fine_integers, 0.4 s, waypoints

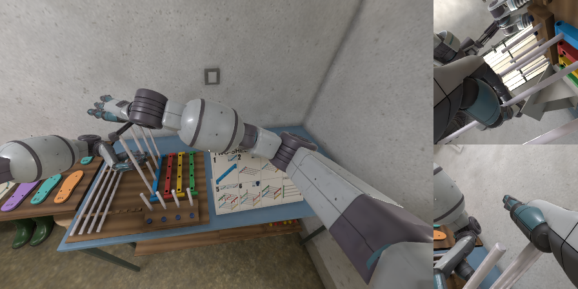R 657 281 351, 33 34 -88, 61 63 47, 32, tips 72 128 92, 37 172 126, 7 189 126. L 638 254 211, 16 -99 1, 99 16 0, 7, tips 21 -45 152, 30 -73 154, 6 -74 154. Base. Head -7 43. Camera 174 -10 689, 72 -9 -69, -12 -99 0
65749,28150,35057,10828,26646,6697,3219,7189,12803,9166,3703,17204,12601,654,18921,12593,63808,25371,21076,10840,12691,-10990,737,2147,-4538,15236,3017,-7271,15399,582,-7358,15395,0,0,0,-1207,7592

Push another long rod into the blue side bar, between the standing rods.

65728,28157,33083,10832,26650,6695,3309,7193,12797,9174,3725,17690,11897,659,18919,12594,63795,25384,20253,10841,12691,-10991,0,2335,-5804,14807,2974,-6322,15079,641,-6827,15205,-1,-2,-3,-1200,7592
